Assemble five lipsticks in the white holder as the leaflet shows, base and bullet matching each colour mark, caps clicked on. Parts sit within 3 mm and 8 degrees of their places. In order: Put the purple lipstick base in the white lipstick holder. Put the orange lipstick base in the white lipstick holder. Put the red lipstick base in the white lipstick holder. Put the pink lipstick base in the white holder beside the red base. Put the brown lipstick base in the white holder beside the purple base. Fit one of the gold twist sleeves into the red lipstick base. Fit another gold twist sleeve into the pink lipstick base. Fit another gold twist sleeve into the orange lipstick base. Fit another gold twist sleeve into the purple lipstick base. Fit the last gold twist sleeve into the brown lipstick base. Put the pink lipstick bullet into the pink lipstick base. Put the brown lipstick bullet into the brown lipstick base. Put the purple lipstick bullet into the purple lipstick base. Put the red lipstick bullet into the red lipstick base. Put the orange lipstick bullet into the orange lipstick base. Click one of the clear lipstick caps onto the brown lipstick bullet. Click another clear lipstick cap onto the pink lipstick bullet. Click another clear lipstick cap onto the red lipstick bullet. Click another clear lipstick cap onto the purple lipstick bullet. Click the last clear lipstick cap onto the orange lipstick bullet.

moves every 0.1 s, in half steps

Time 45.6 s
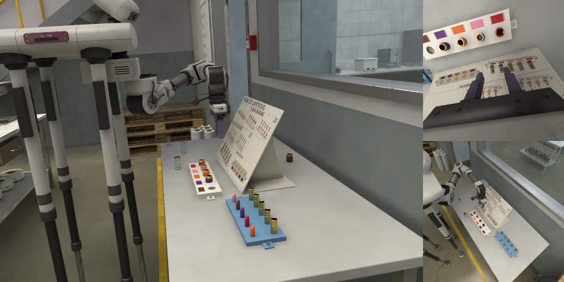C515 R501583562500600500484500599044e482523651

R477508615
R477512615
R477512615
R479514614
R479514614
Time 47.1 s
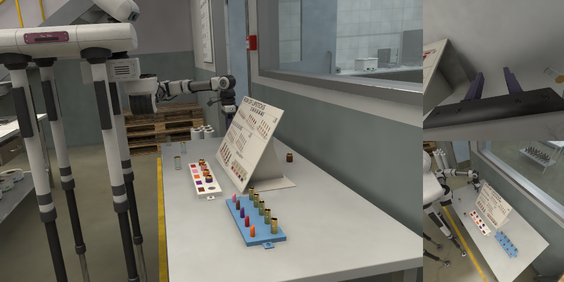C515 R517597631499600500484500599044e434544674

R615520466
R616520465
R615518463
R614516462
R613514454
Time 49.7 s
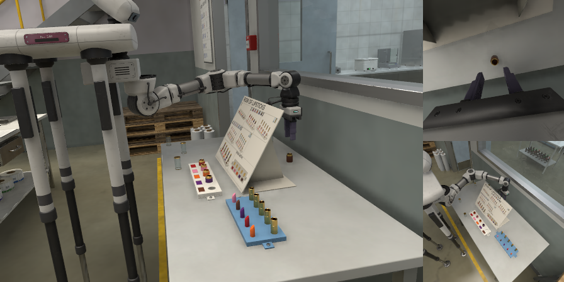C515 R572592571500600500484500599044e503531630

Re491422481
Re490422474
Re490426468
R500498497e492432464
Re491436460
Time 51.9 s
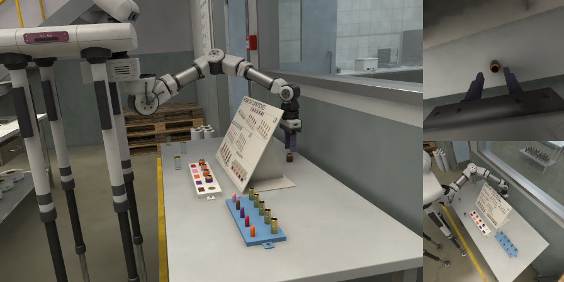C515 R572605571500600500484500599044e502513620

R498506504e499512511
R497508506e501518516
R497510506e501520516
R498518504e502520511
R500524500e505526509
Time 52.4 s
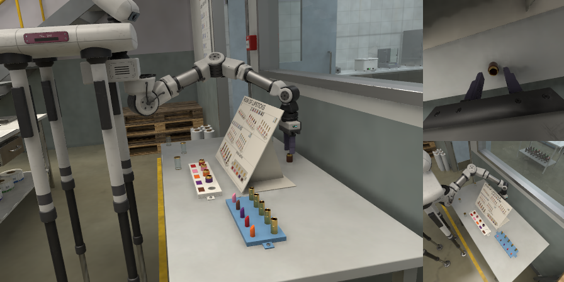C515 R571607572500600500484500599044e502517623

R500528500e504526510
R500528500e505528509
R500520500
R500510500
R500504500
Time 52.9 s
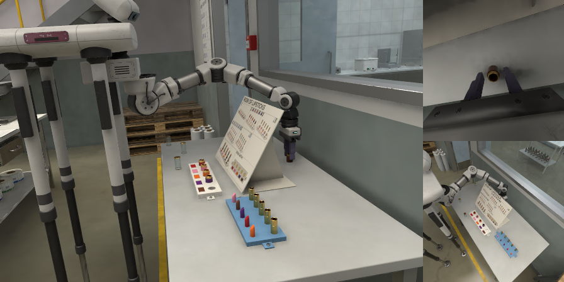C515 R571613572500600500484500599044e504522624

hold
R500500500500500500460
R500500500500500500460
R500500500500500500460
hold
hold
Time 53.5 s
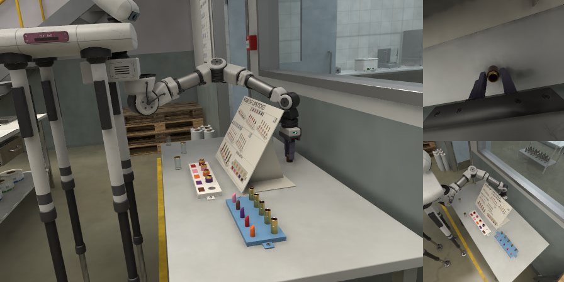C515 R571613572500600500484500599031e504522624

R500500500500500500469
hold
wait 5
R497484511
R492468529
R484460560
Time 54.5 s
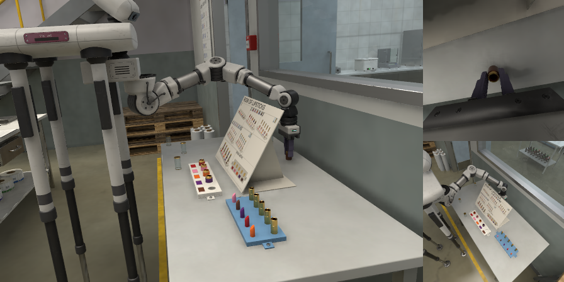C515 R571611573500600500484500599025e502520626

R476464587e453488567
R471468602e445496577
R471472608e441496572
R471474608e440506571
R469476609e439508566
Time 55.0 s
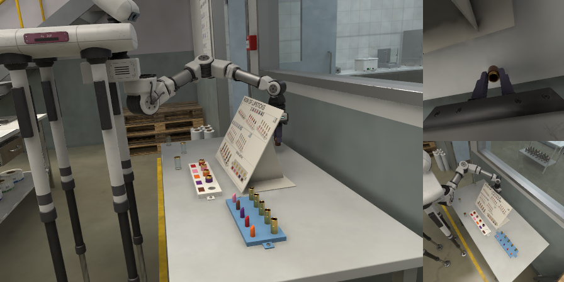C515 R564601600500600500484500599025e488518644

R468478607
R464478606e435502553
R454474598e429510556
R440474592e420506554
R423472576e408508554
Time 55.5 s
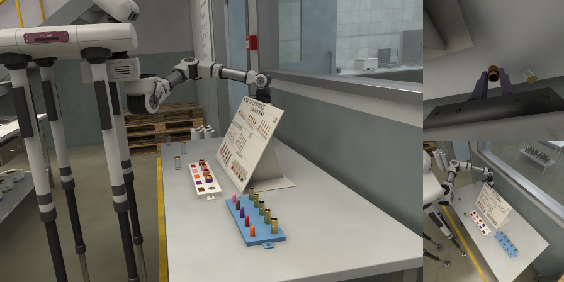C515 R555596624500600500484501599025e469519659

R409472558e404502546
R399474535e399492538
R392476515e401504533
R390480495e401506528
R391482481e406492515
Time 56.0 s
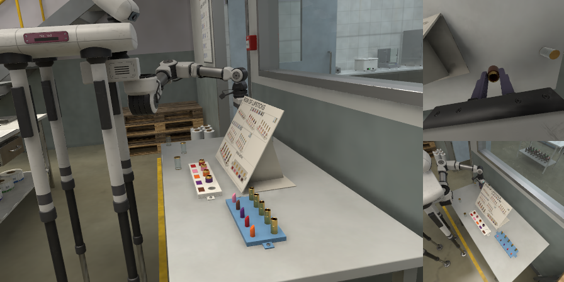C515 R529589635501600500484500599025e442520669

R394484461e422482503
R402488443
R419494422
R437500406e498514504
R457506396e534520504
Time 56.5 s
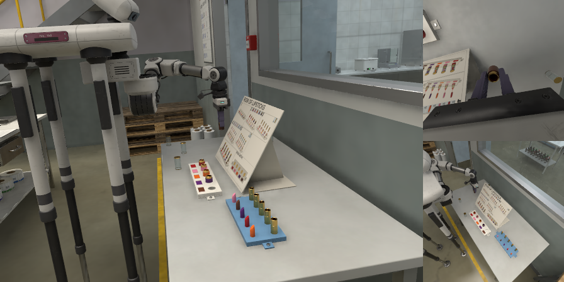C515 R505585622501600500484500599025e428517670

R473512390e564506496
R484514385
R489514383
R490514385e612502471
R490512385500500500500e622520468
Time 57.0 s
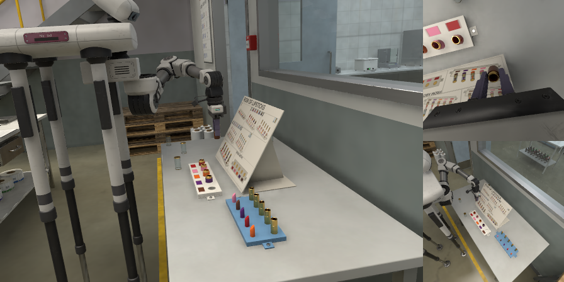C515 R498589590500600500484500599025e451517666

R490512385e625514454
R491514386e622496435
R491514386e616486422
R490514385e611488410
R490512385e609512406
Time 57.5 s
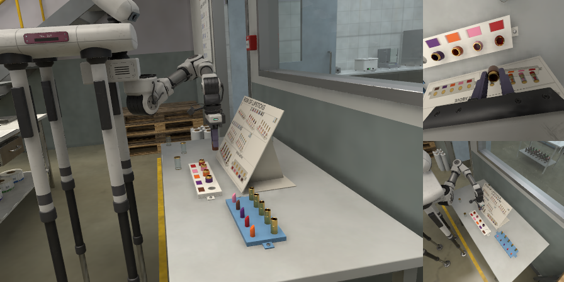C515 R496592560500600501484499599025e483516648

R491512386e605534402
R491514386e593528394
R490514388
R489514386
R490516388
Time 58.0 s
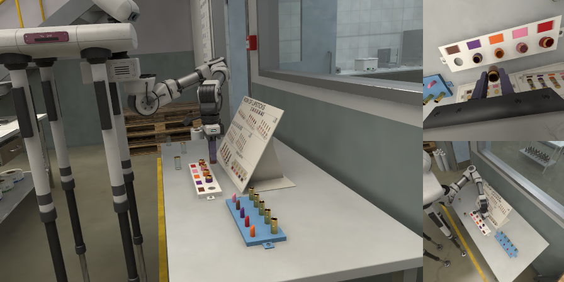C515 R493596530500600501484499599025e506521619

R493520391
R492524399
R492530423
R497532449
R500528476
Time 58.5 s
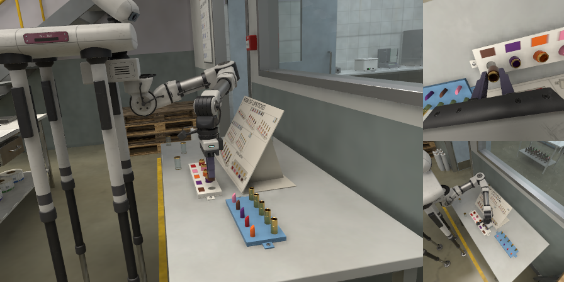C515 R491603508500600501484499599025e513525594

R500522492
R500512500
hold
hold
R500500500
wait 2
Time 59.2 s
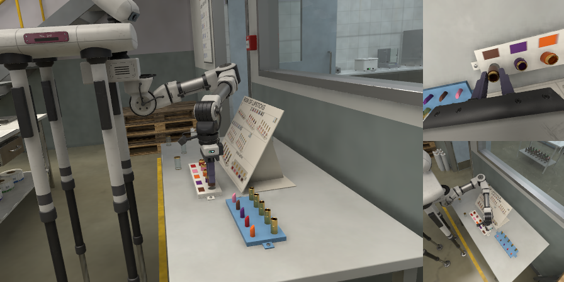C515 R491606507500600500484500599025e514527593

R500504503
R501510504
R501520504
R501526501500498500500
R499520499500484500500
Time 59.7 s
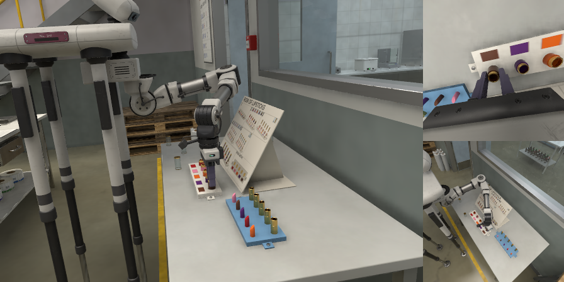C515 R491610507500600500482500598025e514528593

R500512500499468499500
R500506500499462499500
R500504500500460500500
R500506500500460500500
R500508500500464500500
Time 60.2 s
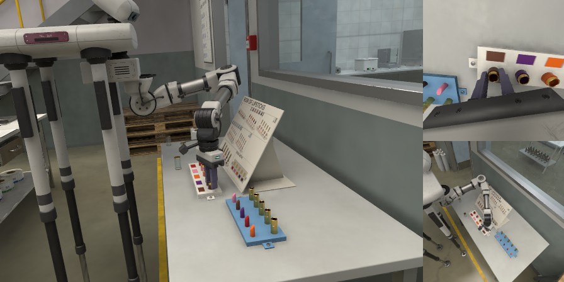C515 R491612507500600500450500587025e514528592

R500506500500478500500
R500504500
R500504500500498500500
hold
hold
R500504500500500500515
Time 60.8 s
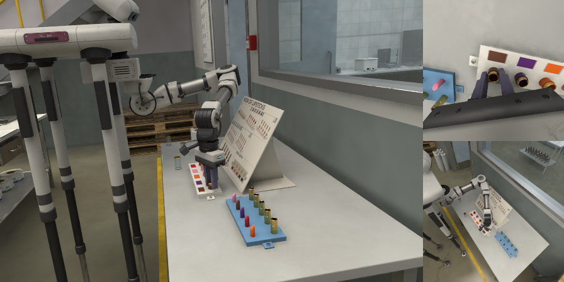C515 R491612507500600500444500583025e514528592

hold
hold
hold
hold
hold
R500484500
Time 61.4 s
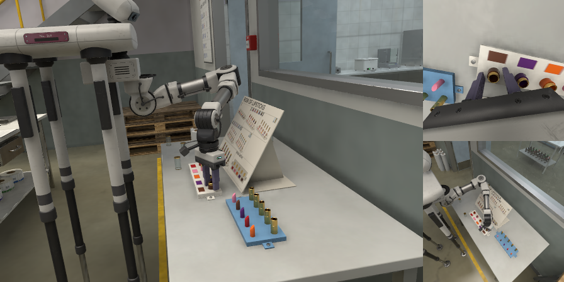C515 R491612507500600500444500583040e514529592

R500468500500502500500
R500458500500510500500
R500458500500518500500
R500464500500526500500
R500472500500530500500
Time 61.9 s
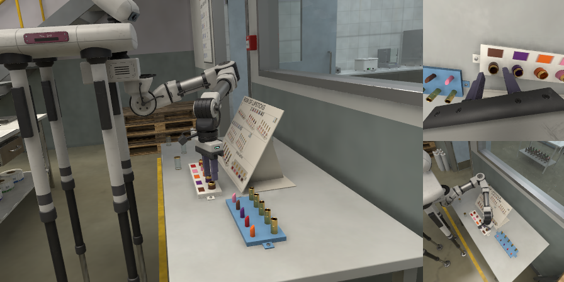C515 R491604507500600500451500587040e513524594

R500488500500532500500
R501502501500532500500
R500510500500532500500
R500510500500530500500
R500506500501520501500
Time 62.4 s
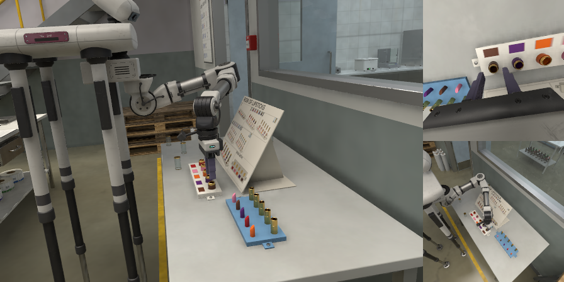C515 R491603507500600500481501598040e514526594

R500502500
hold
hold
B499500500
B496497500
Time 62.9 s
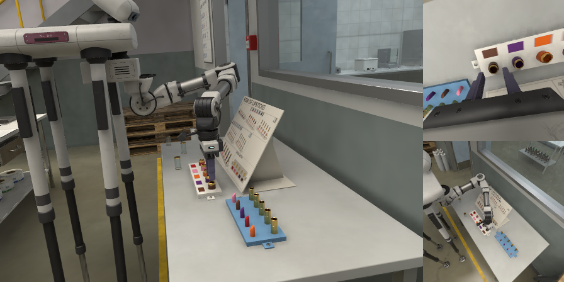C515 R491603507500600500484500599040e514526594

B491490500
B485483500
B479476500
B474470500
B470465500
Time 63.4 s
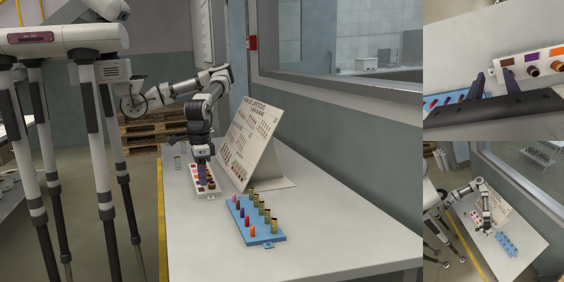C515 R483603495500600500484500599040e507526583

B466462500
B464460500
B463458501
B463458501
B464460500
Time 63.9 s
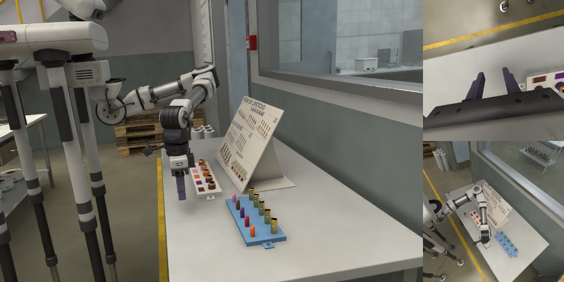C515 R468603470500600500484500599040e492526559

B467463500
B470466500
B474471500
B479477500
B485483500
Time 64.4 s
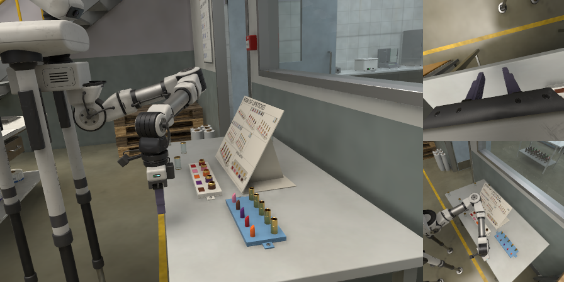C515 R457603453500600500484500599040e480526540

B492490500
hold
hold
hold
hold
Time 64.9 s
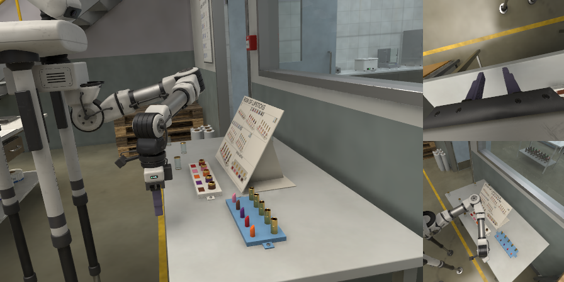C515 R456603451500600500484500599040e479526537

hold
R518498508500500500492
R540496520
R563492534
R580490541
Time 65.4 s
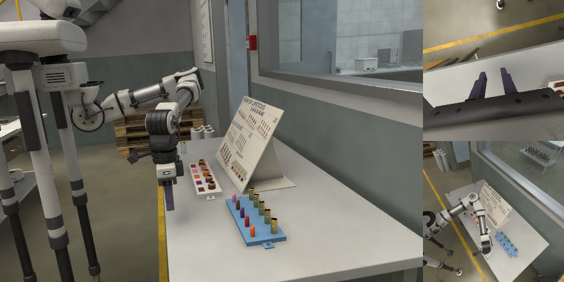C515 R466602456500600500484500599032e478526543

R590488545
R594488547500498500500
R595488549
R595490549
R594490547
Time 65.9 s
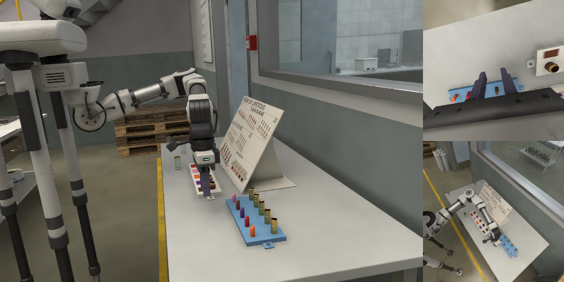C515 R490599468499600500483500599032e475527556

R594490547
R594490547
R593492548
R588496547
R583500544
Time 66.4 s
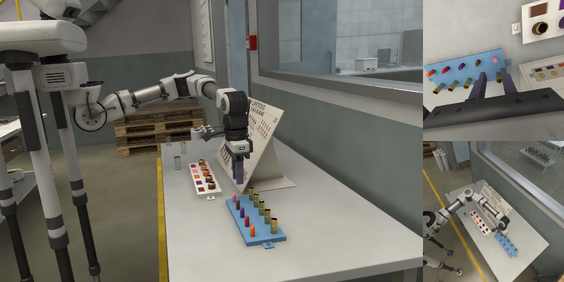C515 R514597480499600500483500599032e473529561

R565508533
R543516520
R521520508
R507520502
R500512500
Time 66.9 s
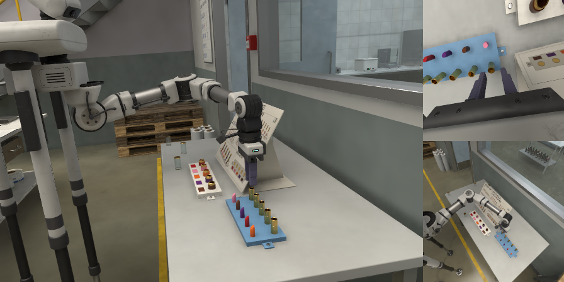C515 R522601484500600500483500599032e474532560

R500504500500498500500
hold
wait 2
R500502497
R500506494
R500508494
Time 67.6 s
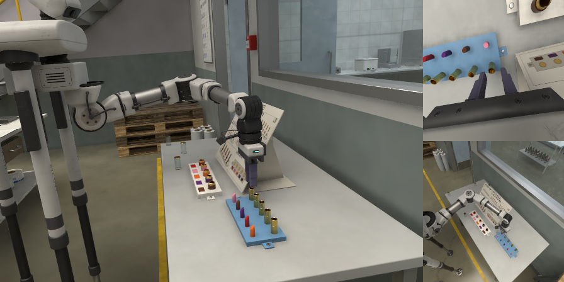C515 R522602483500600500482500598032e474533560

R500508494
R500512497
R500518497
R500520500
R500520500
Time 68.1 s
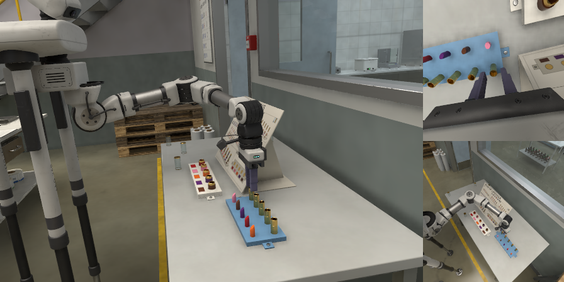C515 R522605482499600500482500598032e475534559

R500516500
R500510500
hold
hold
R500500500500500500468
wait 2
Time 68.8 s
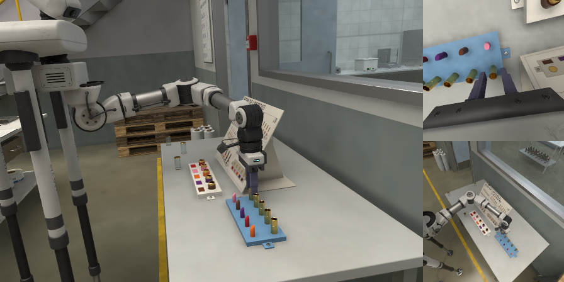C515 R522608482500600500482500598032e475536559

hold
hold
hold
hold
hold
R500484500
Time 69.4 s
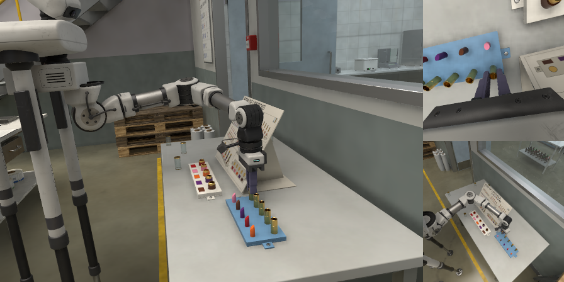C515 R522608482500600500482500598016e475536559

R498468504
R489452521
R478448544
R465454572
R456464591500502500500
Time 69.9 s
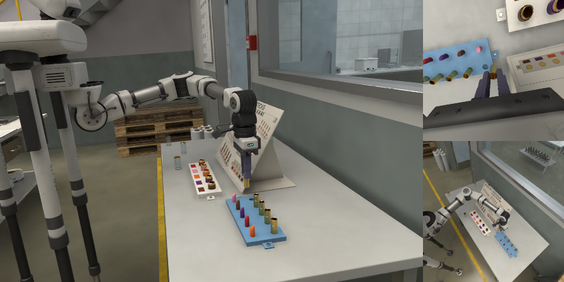C515 R518597491500600500482500598016e470529568

R451476601
R448486604
R448492604
R450494605
R448496607
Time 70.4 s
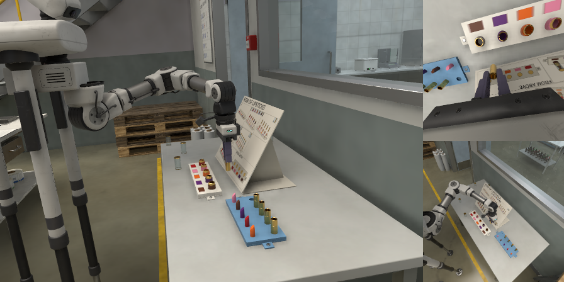C515 R505593518500600500483500599016e452525591

R448496607
R450496605
R450496605
R448496604
R448498604501502501500
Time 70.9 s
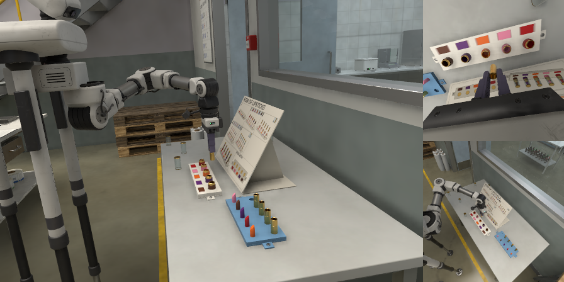C515 R492591545500600500483500599016e426525608

R450502602
R453504597
R462510577
R475516555
R486520529
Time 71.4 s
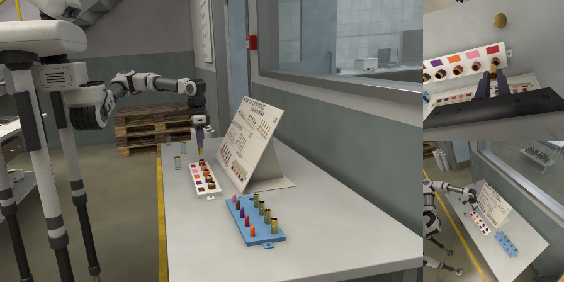C515 R481593567500600500484500599016e404528615

R495520513500500500500
R499514501
hold
hold
hold
hold
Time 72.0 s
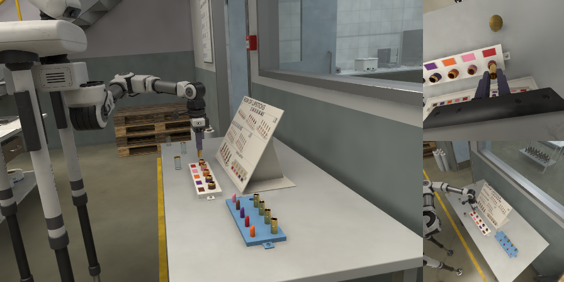C515 R481596569500600500484500599016e403529615

R503502497
R506504497
R507506496
R506508495
R504514496
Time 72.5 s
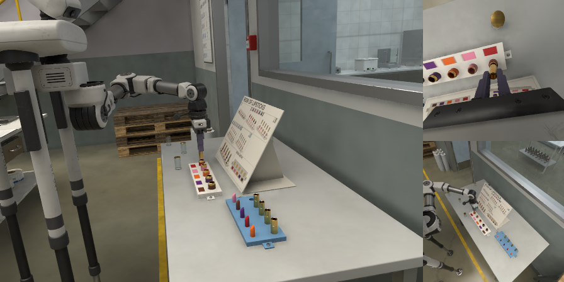C515 R482597568500600500484500599016e405530615

R501522499
R500528500
R500528500
R500526500
R500526500
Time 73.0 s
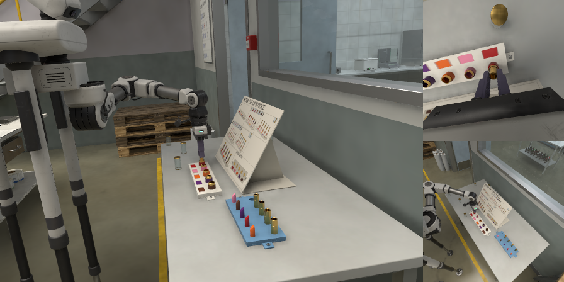C515 R482604568500600500484500599016e406533616

R500520500
R500512500
hold
hold
R500500500500500500516
hold
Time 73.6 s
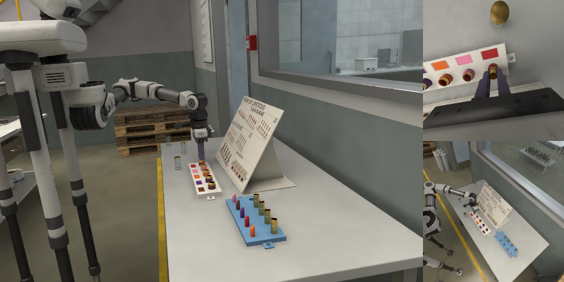C515 R482607568500600500484500599016e406534616

hold
hold
hold
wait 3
R500482500
R503464494
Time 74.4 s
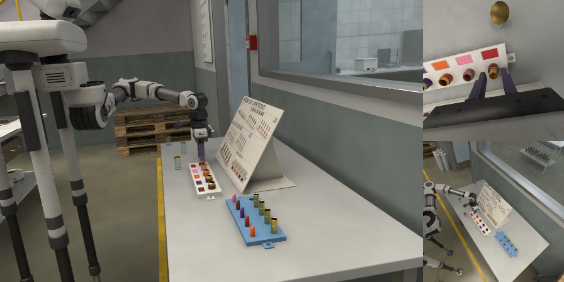C515 R482605568500600500484500599032e406534616

R513456472
R524462446
R534472421
R543480404
R547488398
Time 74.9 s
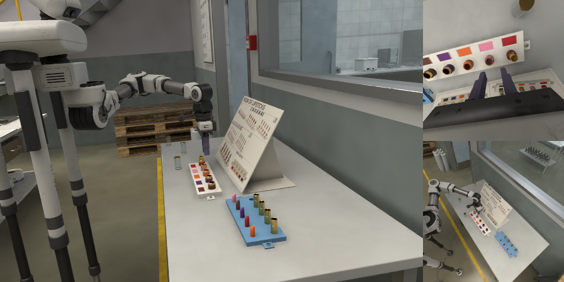C515 R489597552500600500484500599032e420529611

R546494396
R546496396
R546498396
R546498396
R546498396
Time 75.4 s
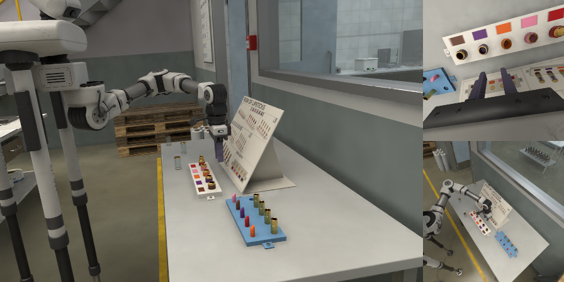C515 R501596525499600500484500599032e446528597

R546498396
R545498397
R545498397
R546498396
R546500396
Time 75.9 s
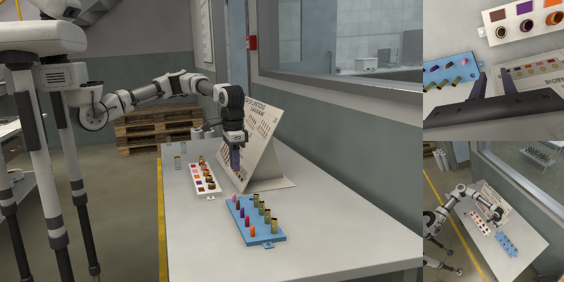C515 R513595498499600500484499599032e466529576

R546502396
R544504400499498499500
R541508406
R533514427
R522520450
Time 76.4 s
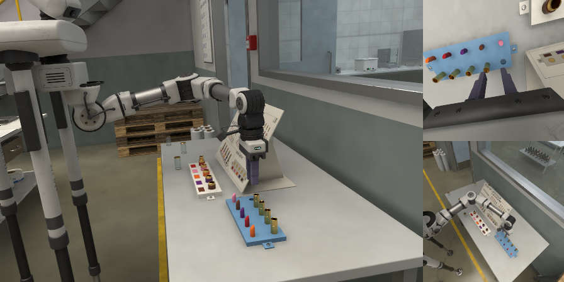C515 R523597473499600500483500599032e477532552

R513522475
R505520493
R501514501
hold
R500500500
